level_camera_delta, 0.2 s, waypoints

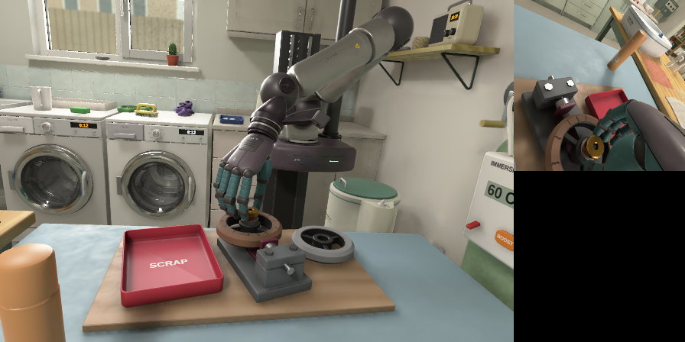R 3 233 551, 1 100 1, -51 1 -86, 33, tips 15 22 125, 21 71 126, 4 71 125, -13 72 122, -28 74 110. Camera 330, 2 28 96, 100 -7 0

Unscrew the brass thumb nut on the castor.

R501498498499516502501t500500500i500501500m500500500r500500500l500501500
